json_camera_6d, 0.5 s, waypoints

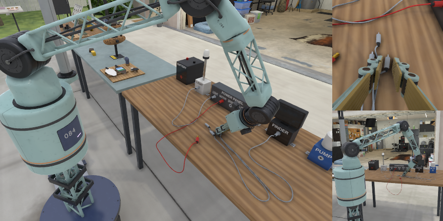R 292 103 1094, -22 32 92, 94 -20 29, 25. Base. Camera 742, 0 -82 -57
{"arm": {"position": [0.292, 0.103, 1.094], "rotation": [-0.275, -0.927, 0.253, 0.935, -0.198, 0.293], "gripper": 0.025}, "base": [0.000, 0.000, 0.000]}

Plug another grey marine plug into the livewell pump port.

{"arm": {"position": [0.292, 0.104, 1.095], "rotation": [-0.279, -0.926, 0.253, 0.935, -0.202, 0.290], "gripper": 0.000}, "base": [0.000, 0.000, 0.000]}
